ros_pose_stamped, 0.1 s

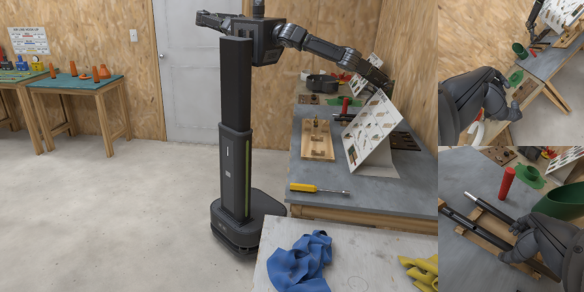R 456 -463 956, -33 2 -95, 73 63 -24, 49, tips 13 10 105, 17 72 106, 3 72 106, -10 71 102, -23 74 92. L 382 360 1253, 10 -18 -98, -49 85 -21, 18, tips 14 -18 91, 14 -61 92, 5 -37 62, -8 -34 55, -18 -32 50. Base. Camera -1197 -1360 1595, 52 73 -43, 81 -59 -3
right_pose: {position: {x: 0.4560, y: -0.4629, z: 0.9560}, orientation: {x: -0.423, y: -0.891, z: 0.063, w: 0.153}}
right_gripper: {position: 0.0490}
right_thumb: {thumb_x: 0.0126, thumb_y: 0.0101, thumb_z: 0.1046}
right_index: {index_x: 0.0174, index_y: 0.0715, index_z: 0.1057}
right_middle: {middle_x: 0.0031, middle_y: 0.0719, middle_z: 0.1055}
right_ring: {ring_x: -0.0103, ring_y: 0.0711, ring_z: 0.1022}
right_little: {little_x: -0.0227, little_y: 0.0739, little_z: 0.0918}
left_pose: {position: {x: 0.3825, y: 0.3599, z: 1.2525}, orientation: {x: -0.256, y: 0.961, z: -0.102, w: 0.025}}
left_gripper: {position: 0.0184}
left_thumb: {thumb_x: 0.0137, thumb_y: -0.0179, thumb_z: 0.0906}
left_index: {index_x: 0.0140, index_y: -0.0612, index_z: 0.0916}
left_middle: {middle_x: 0.0052, middle_y: -0.0368, middle_z: 0.0618}
left_ring: {ring_x: -0.0082, ring_y: -0.0336, ring_z: 0.0554}
left_little: {little_x: -0.0181, little_y: -0.0325, little_z: 0.0498}
base: {forward: 0.0000, left: 0.0000, turn_left: 0.000}

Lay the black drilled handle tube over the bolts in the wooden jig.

right_pose: {position: {x: 0.4559, y: -0.4629, z: 0.9545}, orientation: {x: -0.423, y: -0.891, z: 0.064, w: 0.151}}
right_gripper: {position: 0.0431}
right_thumb: {thumb_x: 0.0126, thumb_y: 0.0179, thumb_z: 0.1041}
right_index: {index_x: 0.0174, index_y: 0.0700, index_z: 0.1057}
right_middle: {middle_x: 0.0031, middle_y: 0.0715, middle_z: 0.1050}
right_ring: {ring_x: -0.0103, ring_y: 0.0671, ring_z: 0.1022}
right_little: {little_x: -0.0228, little_y: 0.0690, little_z: 0.0917}
left_pose: {position: {x: 0.3818, y: 0.3597, z: 1.2527}, orientation: {x: -0.256, y: 0.961, z: -0.102, w: 0.025}}
left_gripper: {position: 0.0186}
left_thumb: {thumb_x: 0.0143, thumb_y: -0.0179, thumb_z: 0.0904}
left_middle: {middle_x: 0.0052, middle_y: -0.0371, middle_z: 0.0615}
left_ring: {ring_x: -0.0082, ring_y: -0.0338, ring_z: 0.0550}
left_little: {little_x: -0.0179, little_y: -0.0324, little_z: 0.0497}
